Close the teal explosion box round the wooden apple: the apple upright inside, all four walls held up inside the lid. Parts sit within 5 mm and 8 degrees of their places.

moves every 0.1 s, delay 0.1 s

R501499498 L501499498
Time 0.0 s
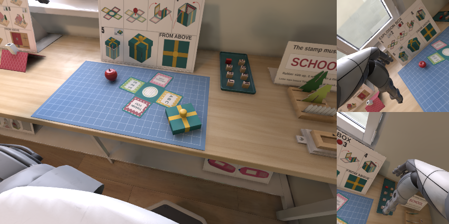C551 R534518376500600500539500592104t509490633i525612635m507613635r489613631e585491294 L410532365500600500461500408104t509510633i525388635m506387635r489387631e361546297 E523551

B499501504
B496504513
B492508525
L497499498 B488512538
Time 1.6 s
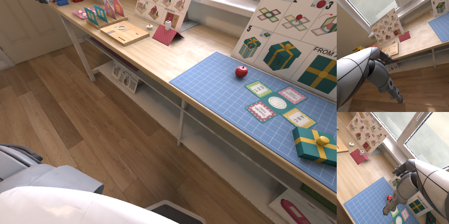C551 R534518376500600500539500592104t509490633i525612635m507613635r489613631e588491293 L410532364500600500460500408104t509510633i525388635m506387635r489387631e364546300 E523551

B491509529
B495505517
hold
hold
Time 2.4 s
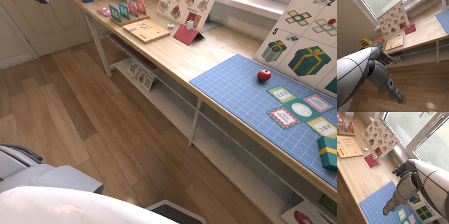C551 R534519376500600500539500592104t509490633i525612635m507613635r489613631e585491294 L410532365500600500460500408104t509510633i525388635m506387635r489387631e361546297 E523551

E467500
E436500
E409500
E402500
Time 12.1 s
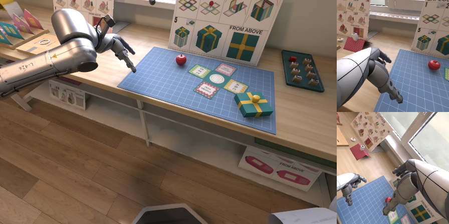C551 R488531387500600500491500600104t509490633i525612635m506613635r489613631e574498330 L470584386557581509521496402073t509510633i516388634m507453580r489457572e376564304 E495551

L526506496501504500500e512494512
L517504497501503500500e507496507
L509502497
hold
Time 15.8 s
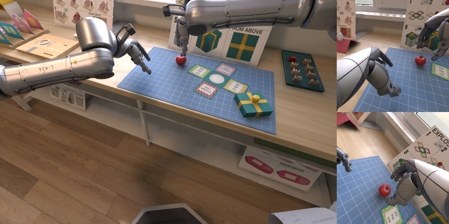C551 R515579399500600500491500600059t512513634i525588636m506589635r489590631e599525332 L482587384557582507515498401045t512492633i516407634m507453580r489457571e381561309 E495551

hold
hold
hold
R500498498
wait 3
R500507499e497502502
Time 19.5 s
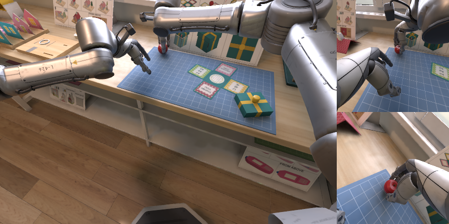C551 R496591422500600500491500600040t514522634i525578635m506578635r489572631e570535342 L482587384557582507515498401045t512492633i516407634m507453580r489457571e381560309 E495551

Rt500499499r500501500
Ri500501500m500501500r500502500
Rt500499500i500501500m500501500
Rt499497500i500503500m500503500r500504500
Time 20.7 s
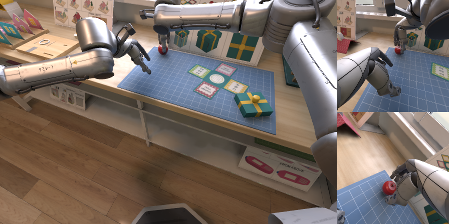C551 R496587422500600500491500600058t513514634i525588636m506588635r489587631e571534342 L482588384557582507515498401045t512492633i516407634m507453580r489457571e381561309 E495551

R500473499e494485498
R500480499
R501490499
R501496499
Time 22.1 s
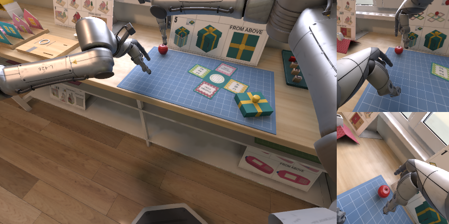C551 R495577422500600500491500600073t509491633i517612634m507547583r489543575e570527341 L482587384557582507515498401045t512492633i516407634m507453580r489457571e381560309 E495551

Rm500500498
R506499497500499500500t501506501i499497501
R516500493499497501500t501510501i499493501
R529501489498493503500t502512501i500490501
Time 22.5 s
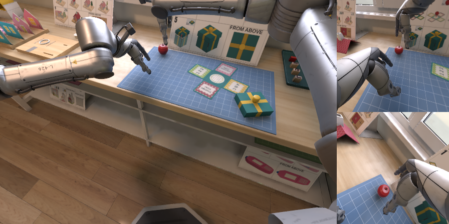C551 R497577422500600500490500599070t509493633i516611635m507547580r489543572e571527341 L482587384557582507515498401045t512492633i516407634m507453580r489457571e382560309 E495551

R540503485497490505500t502511500i500490500
R548504482497488505500t501509499i500490500e556505485
R552504480497487506500t501504500i500496500e557504481
R552504480496487506500t501503499i500495499e554505478
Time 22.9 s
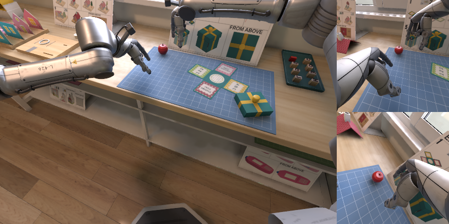C551 R513579416494600497475502597049t511507634i516597636m507547580r489543572e589529337 L482587384557582507515498401045t512492633i516407634m507453580r489457571e381560309 E495551

R553505480496487506500t500504500i500498500m500500499r500500499e550506476
R552504480496487506500t500509499i500493500m500500497r500500497
R552504480496487505500t500501500i500498500m500499500r500501500
R551503480496487505500t500497500i500500499m500500501r500500501
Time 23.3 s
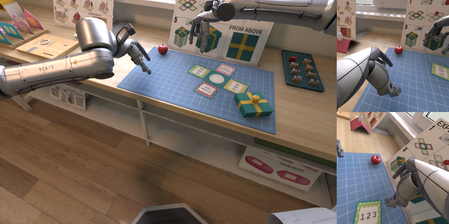C551 R534581407487599490458503591041t512512633i516592635m507547579r489543570e611530326 L482588384557582507515498401045t512492633i516407634m507453580r489457571e381561309 E495551

R551504480496487506500t499495500
R551505480496487506500
R552505480496487506500
R545506483496486506500e516508485
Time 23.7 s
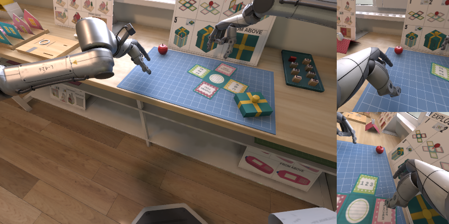C551 R555583399482597483442503581046t512508633i516593634m507547580r489543571e626533315 L482587384557582507515498401045t512492633i516407634m507453580r489457571e381561309 E495551

R534508488496486505500e507510494
R519509493496488505500e499511503
R507508496497490504500
R501504498498494503500
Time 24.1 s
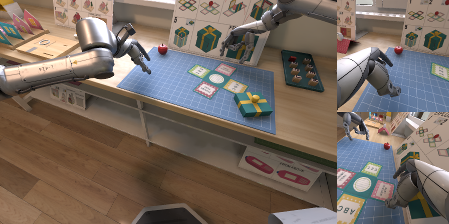C551 R567587395478595476428502570046t512508633i516594634m507547580r489543572e631536310 L482587384557582507515498401045t512492633i516407634m507453580r489457571e381560309 E495551

R500501499499497501500
hold
R499499499
hold
hold
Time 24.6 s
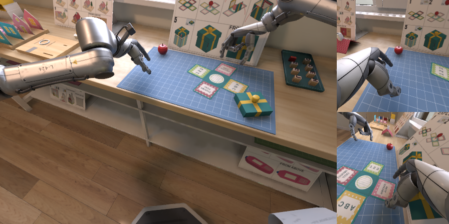C551 R567588395478594474425501566046t512508633i516594634m507547580r489543572e630538311 L482587384557582507515498401045t512492633i516407634m507453580r489457571e381560309 E495551

hold
R499499499
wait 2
R499499499
R499501500
R499503500
R499505500
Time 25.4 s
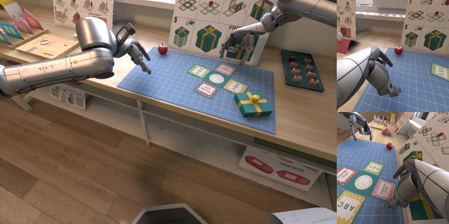C551 R567588395478594473425501566046t512508633i516594634m507547580r489543572e630538312 L482587384557582507515498401045t512492633i516407634m507453580r489457571e381560309 E495551

R499505500
R499505500
R499504499
R499504499
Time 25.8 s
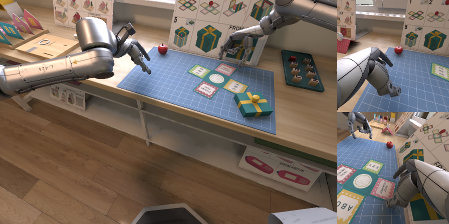C551 R567591395478594473425501566046t512508633i516594634m507547580r489543572e630540312 L482587384557582507515498401045t512492633i516407634m507453580r489457571e381560309 E495551

R499505499
R499505500
R499505499
R499504499
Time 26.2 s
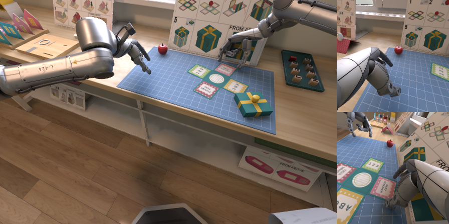C551 R567593396478594473425501566046t512508633i516594634m507547580r489543572e630541312 L482587384557582507515498401045t512492633i516407634m507453580r489457571e381560309 E495551

R499504499
R500504499
R500505499
R500506499
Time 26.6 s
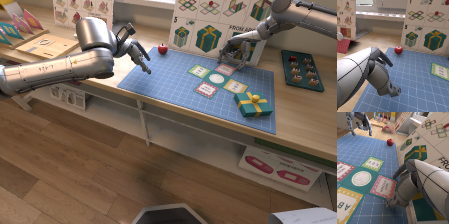C551 R567595396478594473425501566046t512508633i516594634m507547580r489543572e630542312 L482587384557582507515498401045t512492633i516407634m507453580r489457571e381560309 E495551

R499499499
hold
hold
hold
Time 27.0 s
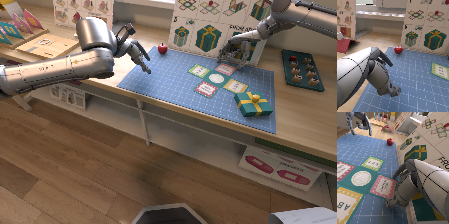C551 R566595396478594473425502566046t512508633i516594634m507547580r489543572e629542313 L482588384557582507515498401045t512492633i516407634m507453580r489457571e381561309 E495551

hold
hold
R499503499
R499506499t500502498i500498498
R499507499t501505495i500495495
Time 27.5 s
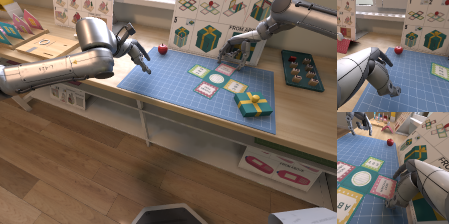C551 R566595396478594474425501566047t512508633i516594634m507547580r489543572e630542313 L482587384557582507515499401045t512492633i516407634m507453580r489457571e381561309 E495551

R499506499500500500500t501506495i500495495
Rt502507495i500495495
R499503499t502506495i500495495
Rt500504500i500495500m500500499r500500499
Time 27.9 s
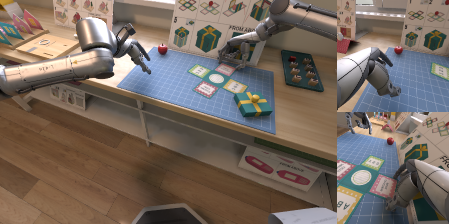C551 R567596396479594473425502566041t513512628i516590628m507547580r489543572e629542313 L482587384557582507515498401045t512492633i516407634m507453580r489457571e381561309 E495551

Rt500507501i501490501m500500497r500500497
Rt500507502i501489502m500500496
Rt500509499i501489499r500500497
Rt501509498m500500497r500500497
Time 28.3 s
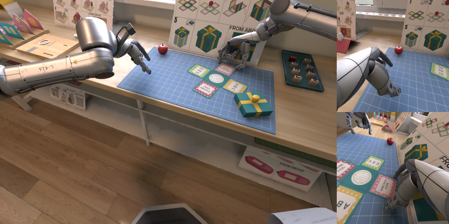C551 R567596396479594474425502566040t513512628i516590630m507547577r489543569e630542313 L482587384557582507515498401045t512492633i516407634m507453580r489457571e381561309 E495551

Rt501509498m500500497r500500497
hold
Rt500507498m500500497r500501497
R498502499t500507499m500500497r500501497
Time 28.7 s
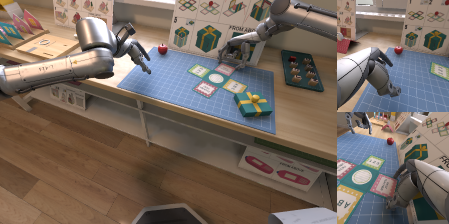C551 R567596396479594473425502566040t513513628i516591629m507547574r489543566e629542313 L482587384557582507515498401045t512492633i516407634m507453580r489457571e381561309 E495551

R496499497500503500500t500507499m500500497
R495496496500507500500t500507498m500500497r500501497
R493496494500511501500t500507498m500500497
R493496492501513501500t500508498m500501497r500501498
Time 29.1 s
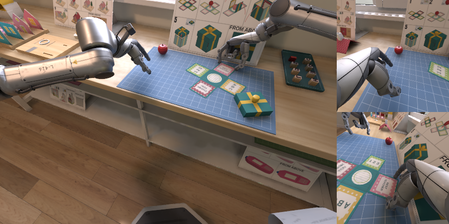C551 R565596395477594474430502571040t513513628i516591629m507547570r489545562e630541311 L482587384557582507515498401045t512492633i516407634m507453580r489457571e381560309 E495551

R492498491501514500500t500507498r500502499
R492498491500514500500t500507498
R491499492500514500500t500507498
R491499492500514500500t500507498
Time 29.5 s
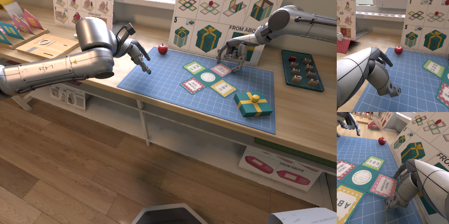C551 R562595392473594479445502584040t513513628i516591629m507548568r489547560e634538306 L482587384557582507515498401045t512492633i516407634m507453580r489457571e381560309 E495551

R490499491501514500500t500507498
R489499490501514500500t500507498e504493493
R488499489500515500500t500507498
R487499489500515501500t500507498
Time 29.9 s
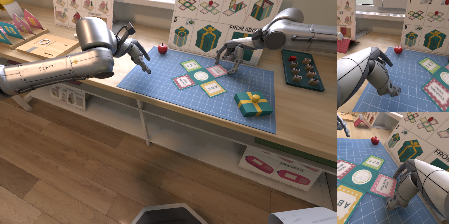C551 R558595389469594486463502593040t513513628i516591629m507548568r489547560e637535303 L482587384557582507515498401045t512492633i516407634m507453580r489457571e381560309 E495551

R487500489500514501500t500507498
R487500489500514500500t499507498
R486499490500514500500t499507498
R486499490500514500500t499507498
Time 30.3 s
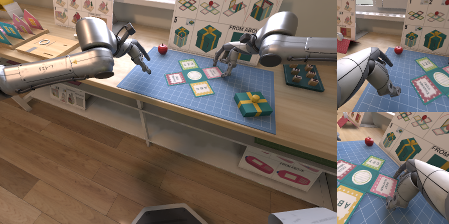C551 R553595385467594493483502599040t513513628i516591629m507548568r489547560e638536301 L482587384557582507515498401045t512492633i516407634m507453580r489457571e381560309 E495551

R485500489500514500500t499507498
R483499489500514500500t499507498
R481499489500514500500t499507498
R481499489500514500500t499507498
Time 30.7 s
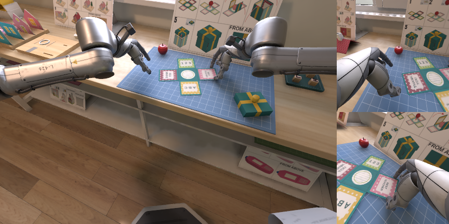C551 R547595382466594500504502600040t513513628i516591629m507548568r489547560e637539304 L482587384557582507515498401045t512492633i516407634m507453580r489457571e381560309 E495551

R481500489500514500500t499507498
R482499490500515500500t499507498e485504519
R481499490500514500500t499507498e481503521
R480499489500514500500t499507498e481507522
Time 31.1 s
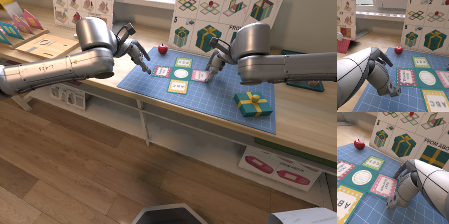C551 R539595378466594507525502597040t513513628i516591629m507548568r489547560e632542310 L482587384557582507515498401045t512492633i516407634m507453580r489457571e381560309 E495551

R479500489499514500500t499507498e477509524
R478499490500514499500t499507498
R477499491500514499500t499507498
R477499491500514499500t499507498 L500500499
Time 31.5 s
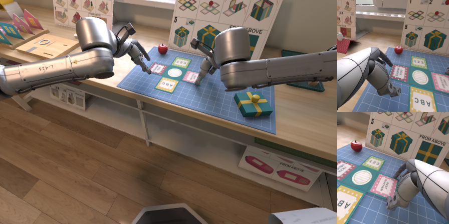C551 R531595374468594514544502590040t513513628i516591629m507548568r489547560e623544319 L482587384557582507515498401045t512492633i516407634m507453580r489457571e381560309 E495551

R477499490499514500500t499507498 L500505500
R478500491499513500500t499507498 L500511501
R481501493500511499500t499507498 L500513502
R486503495500508499500t498507498 L501512502
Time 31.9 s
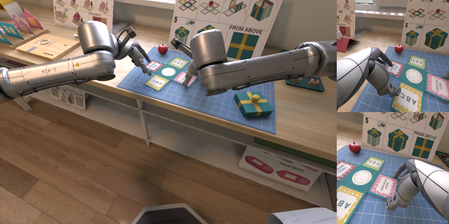C551 R523595371470594519559502581040t513513628i516591629m507548568r489547560e611547329 L482590384557582507515498401045t512492633i516407634m507453580r489457571e381562309 E495551

R492502496t498507498 L501512500
R497500498499502499500t498507498e493497505 L501511499
R499494500498501497500t498507498 L501507499
R498490501495500494500t498507498
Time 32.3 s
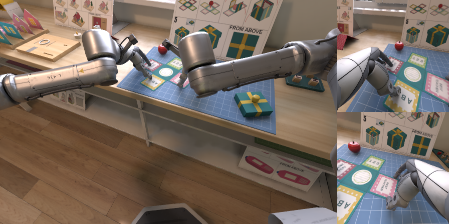C551 R519596370474594520565502576040t513513628i516591629m507548568r489547560e604548333 L483595385557582507514498401046t512492633i516407634m507453580r489457571e382566309 E495551

R497489502493500492500t498507498
R496490503492500491500t498507498e481476507
R495491503492500490500t498507498e479468507 L500503499
R495491503492500490500t498507498e477467506
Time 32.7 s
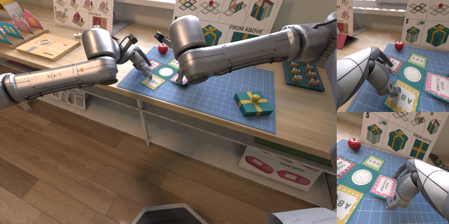C551 R519592371485598511565502576040t513513628i516591629m507548568r489547560e598540335 L483594385557582507514498401045t512491633i516407634m507453580r489457571e382565309 E495551

R495491503492500490500t498507498e476468505 L500503499t500501501
R495492503492500490500t498507498e476468503
R494491504492500490500t498507498e474469502
R494491504492500490500t498507498i502488499e472471501
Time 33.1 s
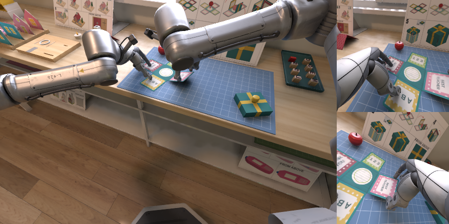C551 R517590372499600499565501576040t513513628i516591629m507548568r489547560e589527337 L483595385557582507514498401045t512491633i516407634m507453580r489457571e382566309 E495551

R493491505492500490500t498507498e470474501 Lt500502500
R492491506493500491500t498507498e469477500
R491490506494500492500t498507498e469481500
R491491506494500493500t498505499i500491499e472487500
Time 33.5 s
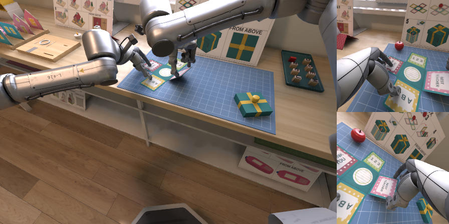C551 R515586374513598488566500575040t513514628i517591629m507548568r489547560e577516337 L483595385557582506514498401045t512491633i516407634m507453580r489457571e382566309 E495551

R494494504496500495500t499502500i500497500e482493500
Rt500499500i500500501
R501499500t500499501i501501501 Lt500502500
Ri500502502
